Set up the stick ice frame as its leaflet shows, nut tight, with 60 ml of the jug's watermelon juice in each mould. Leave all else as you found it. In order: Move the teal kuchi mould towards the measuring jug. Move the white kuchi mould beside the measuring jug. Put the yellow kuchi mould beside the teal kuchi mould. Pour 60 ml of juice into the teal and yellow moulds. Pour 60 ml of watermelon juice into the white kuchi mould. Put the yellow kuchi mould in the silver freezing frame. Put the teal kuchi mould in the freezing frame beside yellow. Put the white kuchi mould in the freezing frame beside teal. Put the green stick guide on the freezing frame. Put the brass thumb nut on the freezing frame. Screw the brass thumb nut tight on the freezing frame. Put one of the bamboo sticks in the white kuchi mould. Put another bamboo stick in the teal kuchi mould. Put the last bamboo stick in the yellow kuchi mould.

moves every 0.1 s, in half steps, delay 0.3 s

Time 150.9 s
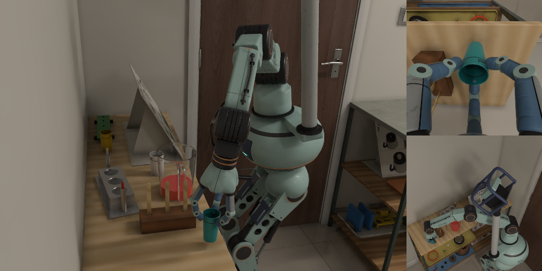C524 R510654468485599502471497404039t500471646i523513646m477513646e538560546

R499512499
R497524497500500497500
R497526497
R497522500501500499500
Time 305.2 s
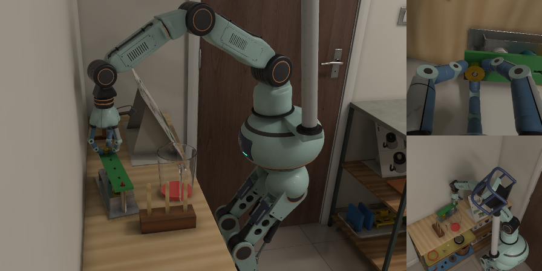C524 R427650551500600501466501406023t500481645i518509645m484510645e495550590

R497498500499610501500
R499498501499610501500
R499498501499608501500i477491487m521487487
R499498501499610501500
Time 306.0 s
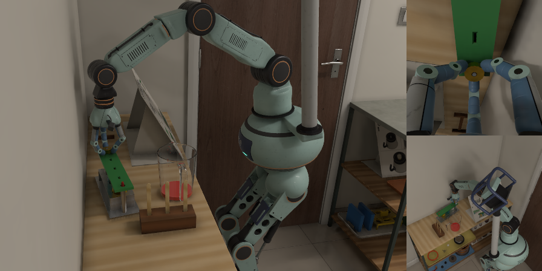C524 R427650551501600501408500540023t500481645i517509645m483510645e495550590

R499498501500564500500
R499498501500524500500
hold
hold
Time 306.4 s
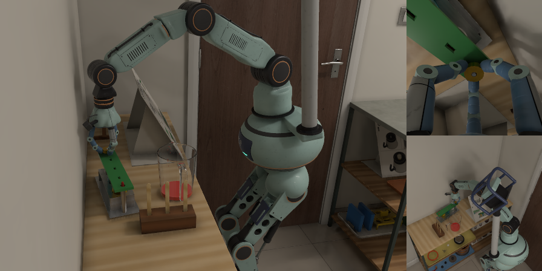C524 R427650551500600501445500583023t500481645i516510645m482509646e495550590

Rt500512494i484492491m516490491
Rt500504498i494497497m506497497
Rt500499500i501501500m499501500
Rt500497500i503502500m498502500
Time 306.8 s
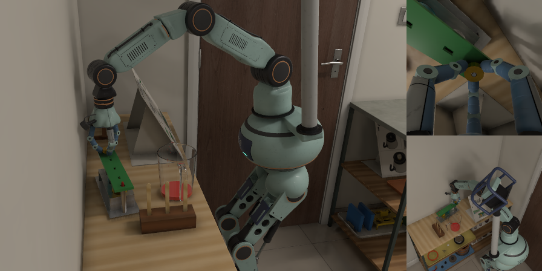C524 R427650551500600501447500585024t500480645i516510645m482509646e495550590

hold
Ri501501500
R500500500500492500500
R500500500500454500500
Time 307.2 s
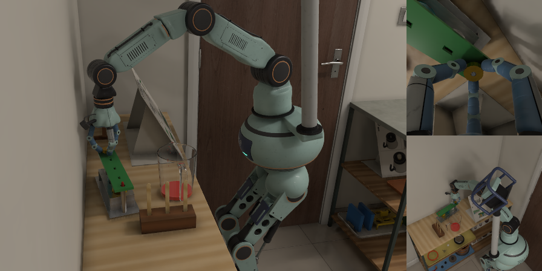C524 R427650551500600501446500584030t500477645i519511645m480511646e495550590

R500500500500414500500
R500500500501394501500
R500500500503390500500t500501500
R500500500501390499500
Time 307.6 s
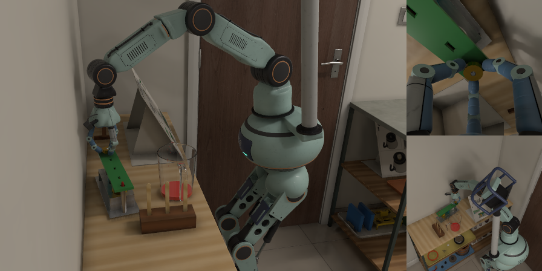C524 R427650551500600501416500555030t500476645i519511645m480511646e495550590

R500502500500390500500
R500500500500392500500
R500500500501390499500
R500500500501392499500t500501499
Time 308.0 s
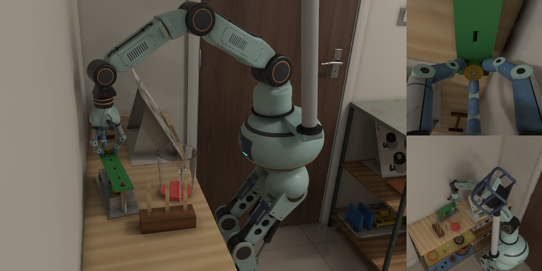C524 R427650551500600501401500486030t500477646i519512645m480511646e495550590

R500500500500392500500
R500500500500390500500
R500500500500392500500
R500500500500392500500
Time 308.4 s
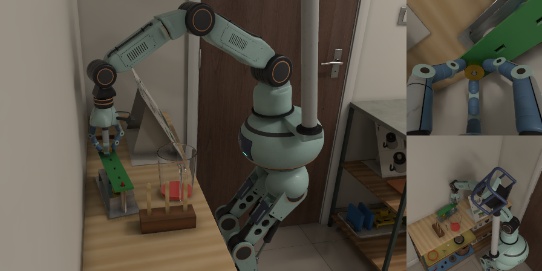C524 R427650551500600501443501418030t500477645i519512645m480511646e495550590

R499500501500392500500t500500501i499499500
R499500501501392501500i499498499
R500500500501390501500
R500500500501390499500
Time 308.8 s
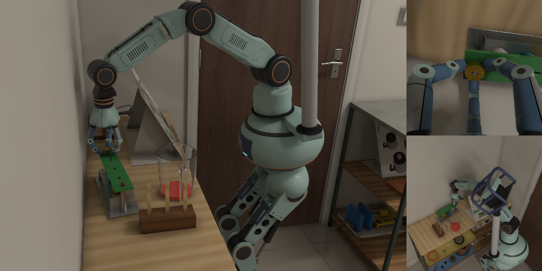C524 R427650551500600501520500402030t500478645i520512645m480511646e495550590

R500500500501390499500
R500500500500390500500
R500500500500390500500
R500500500500390500500
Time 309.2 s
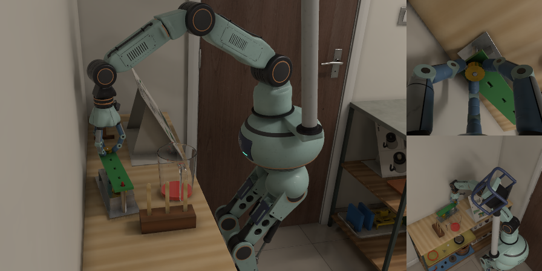C524 R427650551501600501590500456030t500477646i519511645m479511646e495550590

R500500500500400500500
R500500500500436500500i499500500
R500500500500476500500
hold
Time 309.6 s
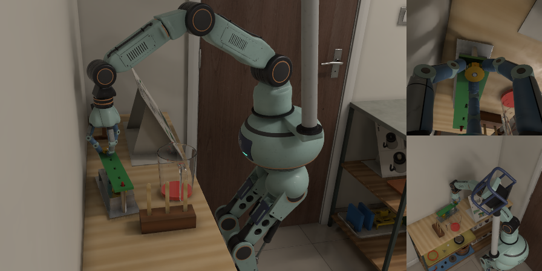C524 R427650551501600501597499524030t500477646i519511645m479511646e495550590

Ri500500501
Rt500503501i499499502m503499501
hold
Rt500499500i499500500m502500500
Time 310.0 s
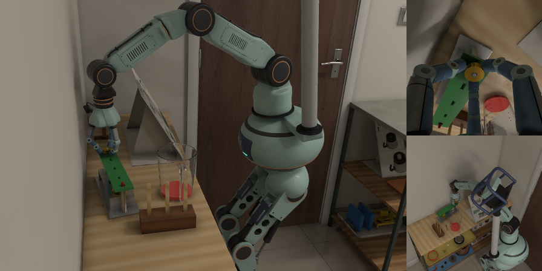C524 R427650551501600501594499534030t500477646i519511645m479511646e495550590

Rt500506497i491495495m510495495
R500500500500508500500t500512494i484491491m517491491
R500500500500546500500t500512494i484491491m517491490
R499500501500586500500t500510495i486493493m515492492
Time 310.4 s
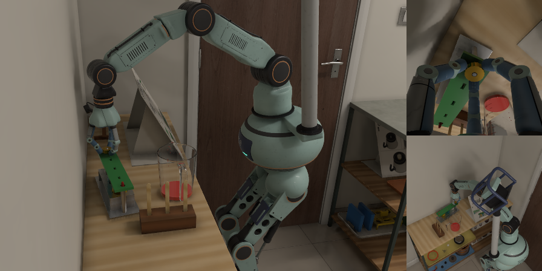C524 R427650551501600501594499534027t500479646i518511646m481511647e495550590

R499498501500604500500t500510495i484493491m516491491
R500498500500610500500t500513494i480491489m519488489
R500498500500610500500t500515492i477490486m522486486
R500498500500610500500t500516491i475490485m523485485
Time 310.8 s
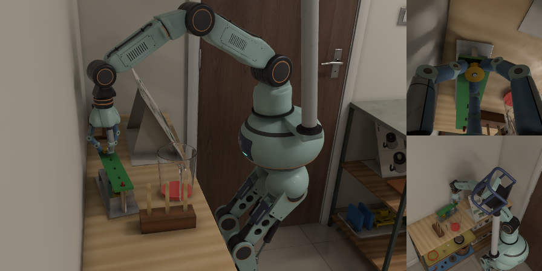C524 R427650551501600501598499482024t500481645i518509645m482511646e495550590

R500498500500610500500t500516492
R499498499500608500500
R499498499501610501500
R499498499500610503500
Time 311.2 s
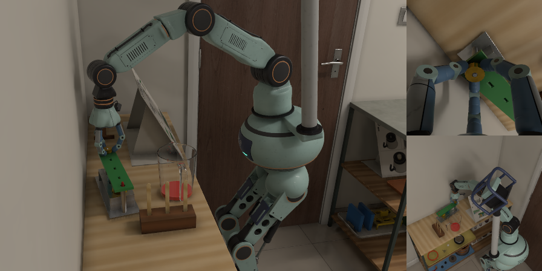C524 R427650551501600501554500416024t500481645i518508645m482510645e495550590

R497498500499610501500
R497498500499610501500i474492486m522486486
R497498500500610500500
R497498500500608500500
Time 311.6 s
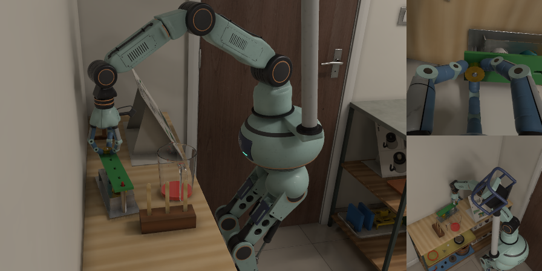C524 R427650551500600501465501406024t500481645i518508645m483510645e495550590

R496498501499610501500
R496498501499610501500
R496498501499608501500
R496498501500610500500
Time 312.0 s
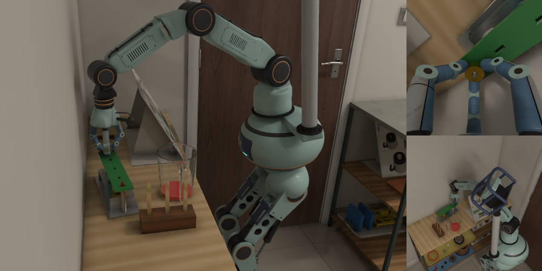C524 R427650551500600501408501461024t500481645i518509645m482510645e495550589

R497498503500610500500
R497498503499610501500
R497498503499610501500
R497498503500604500500
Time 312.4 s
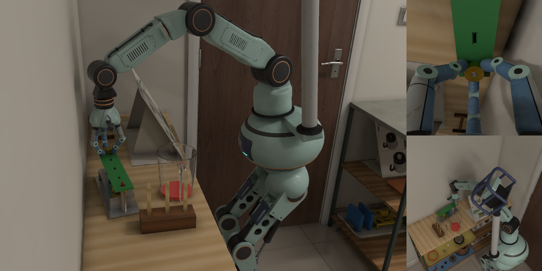C524 R427650551501600501408500540024t500481645i517509645m482509645e495550589

R497498503500564500500
R500498503500522500500
R500498503
hold
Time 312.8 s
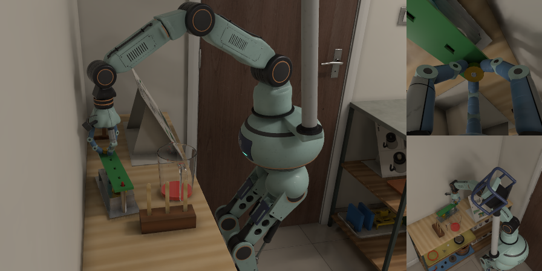C524 R427650551501600501445500584024t500481645i517509645m481509645e495550590

Rt500513494i482493490m518491490
Rt500504498i493498497m507497497
Rt500499500i501501500m499500500
Rt500497500i502502500m498501500
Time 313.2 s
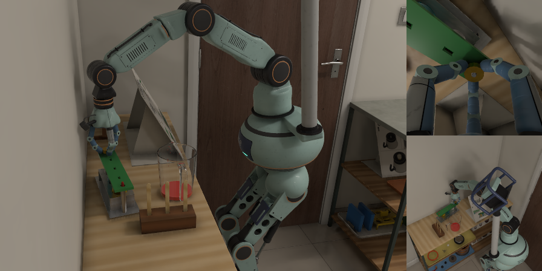C524 R427650551501600501447500585024t500480645i517509645m481509645e495550590

hold
hold
R500500500501492501500
R500500500501456501500
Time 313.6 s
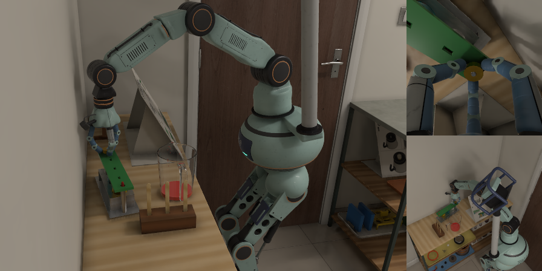C524 R427650551501600501447500585030t500477646i519511645m479510646e495550590

R500500500500418500500t500501499
R500500500500400500500
R500500500500396500500t500501500
R500500500501396499500
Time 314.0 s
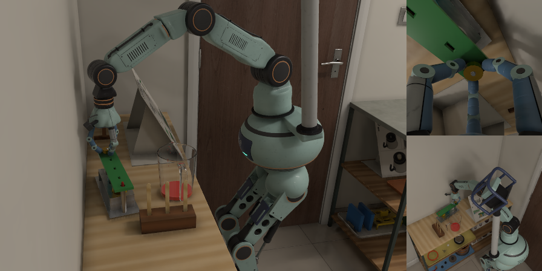C524 R427650551500600501423499564030t500477645i519511645m479510646e495550590

R499500501501396499500
R500500500500396500500
R500500500500396500500i500499500
R500500500500396500500
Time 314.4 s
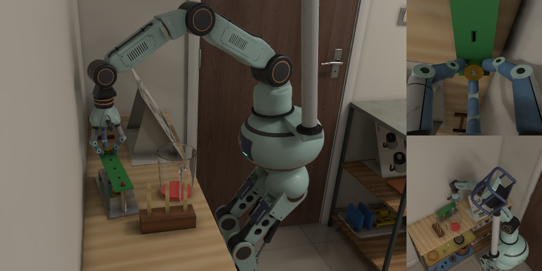C524 R427650551500600501402500482030t500477646i519511645m479510646e495550590

R500500500501396499500
R500500500501396499500
R500500500500396500500
R500500500500396500500
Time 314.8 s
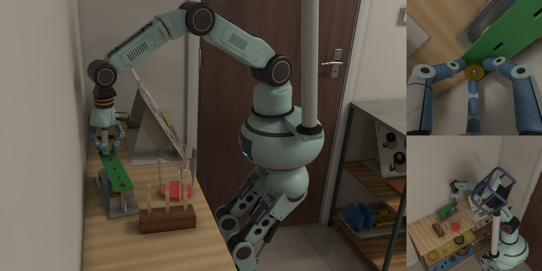C524 R427650551500600501435501424030t500477645i520511645m479510646e495550590

R500500500500402500500
R500500500500438500500
Ri499499499
hold
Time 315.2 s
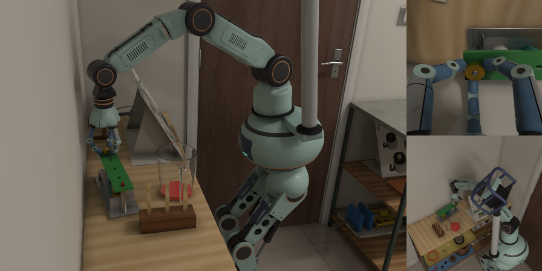C524 R427650551501600501511501401030t500477645i520511645m479510646e495550590

hold
Rt500502501i502502501m503500501
hold
Rt500503501m503499501
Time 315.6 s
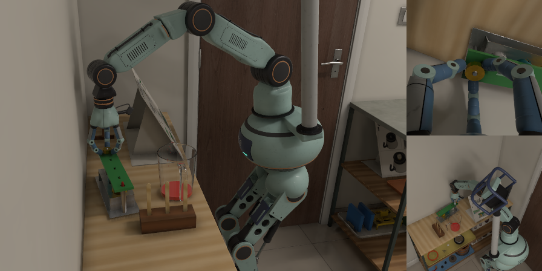C524 R427650551500600501515501401030t500477645i520511645m479510646e495550590

Rt500504500m504498500
Rt500503499i497498499m504498498
R500502500t500507496i490494496m511494494
Rt500511494i486491493m515491491
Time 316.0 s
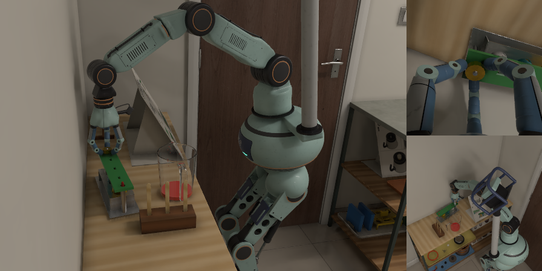C524 R427650551500600501515501401029t500480647i522513646m481510647e495550590

Rt500510495i489494495m513493493
R500500500500520500500t500511495i487493494m515492492
R500500500500560500500t500513494i484492492m518491490
R501500499500588500500
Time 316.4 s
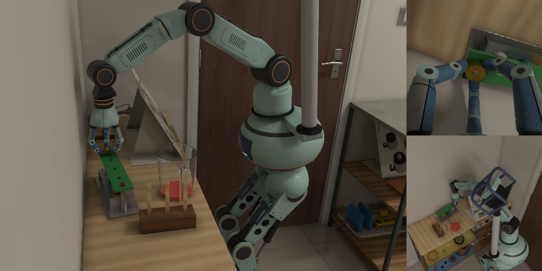C524 R427650551500600501513501401025t500481645i520511645m483509646e495550590

R501500499500594500500t500514494i482491492m518490490
R501500499500596500500t500516492i480490490m521488488
R500500500500596500500t500518491i478489488m523487486
R499500499499590501500t500519490i476488487m524487485
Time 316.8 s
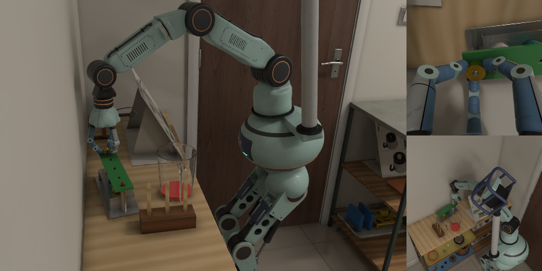C524 R427650552501600501452501412024t500481646i519510645m483509645e495550590

R499500499499582501500
R499500499500570500500i476489487
R497500497500558500500
R497500497500546500500
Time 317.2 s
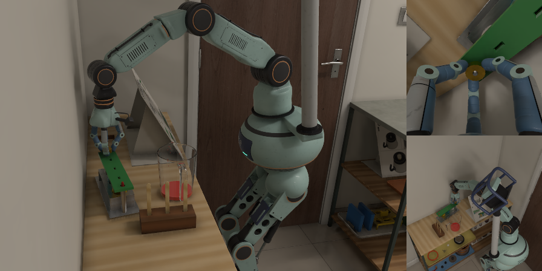C524 R427650552500600501409501458023t500481646i520510645m484508645e495550590

R497500497499534501500
R497500497499524501500
hold
hold
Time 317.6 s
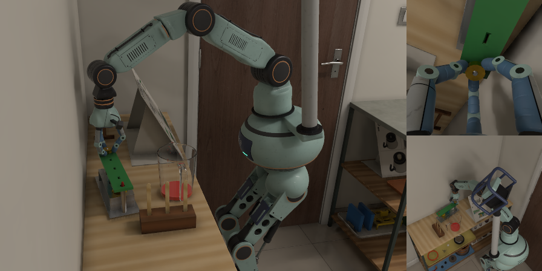C524 R427650552501600501401501489023t500481646i520509645m484508645e495550590

Ri475491486
hold
R497500497501514501500
R497500497501538501500
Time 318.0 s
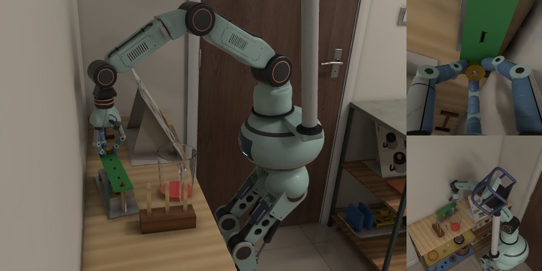C524 R427650552501600501400501491023t500481646i520509645m484508645e495550590

R497500497499554501500
R496500498499560501500
R496500498500548500500m522486485
R494500497500524500500
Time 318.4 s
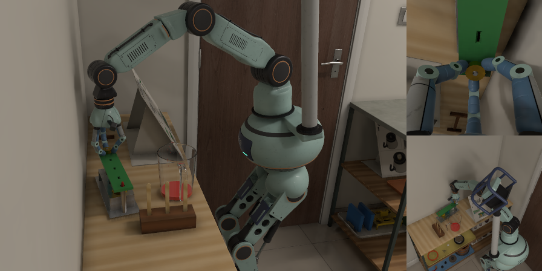C524 R428650552501600501401500515023t500481646i520509645m484509645e495550590

Ri474492486m520483486
hold
Ri475494487m520482485
R497500500500518503500
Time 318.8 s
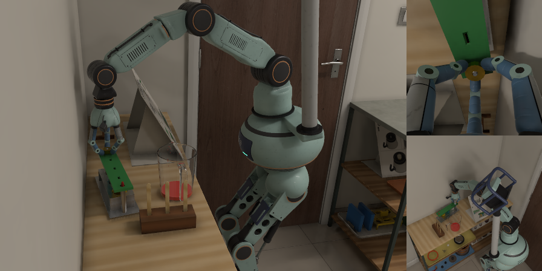C524 R427650551501600501407501536023t500481646i519509645m485511646e495550590

R497500500500552503500
R496500498500558500500
R496500498500532500500m519480485
R496500501i475495487m518477485
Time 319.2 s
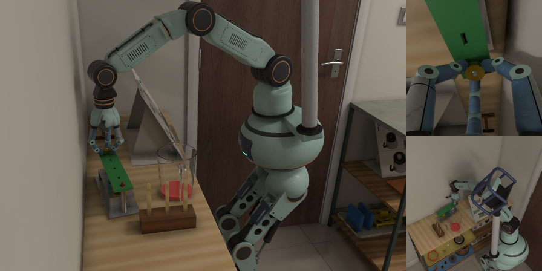C524 R427650551500600501417500556023t500481646i519509645m486512645e495550590

hold
Rm517476485
R497500500499516501500
R497500500499544501500
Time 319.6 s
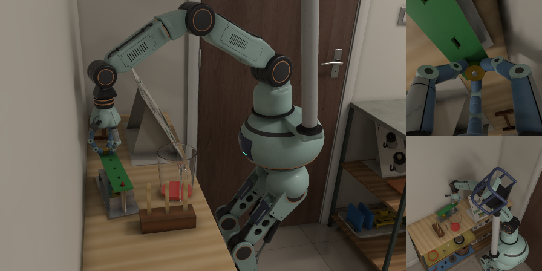C524 R427650551501600501422500563023t500481646i519508644m485512645e495550590

R496500501500548500500i475496488m517476485
R496500501500528500500
Ri474498487m517475484
hold
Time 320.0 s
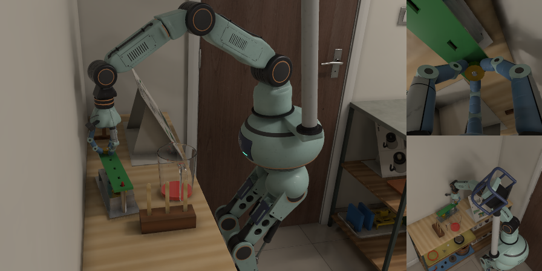C524 R427650551501600501439500580023t500481646i519507645m485511646e495550590

hold
Rt500511495i488497495m511488493
Rt500501500i500499500m501500500
Rt500498500i502501500m498501500
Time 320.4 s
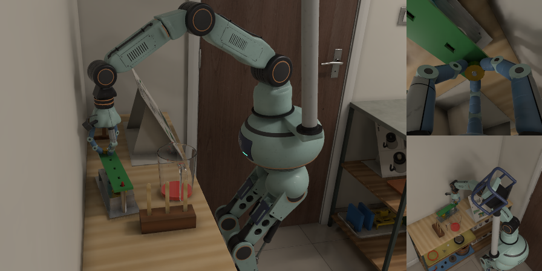C524 R427650551501600501440500580024t500480646i519508645m485511645e495550590

Rt500497500i502503500m496501500
hold
Ri500501500
R500494500i499499500
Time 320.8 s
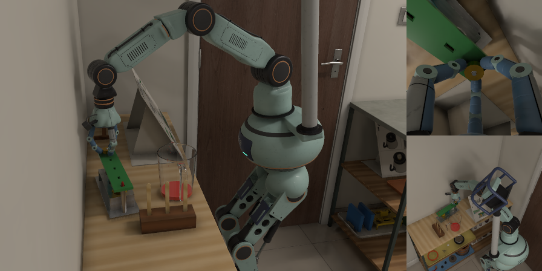C524 R427650551501600501441500581029t500477646i521508645m483513646e495550590

R500484500
R500476500t500501499
R500474500
R500480500t500499500i500501500m498501500
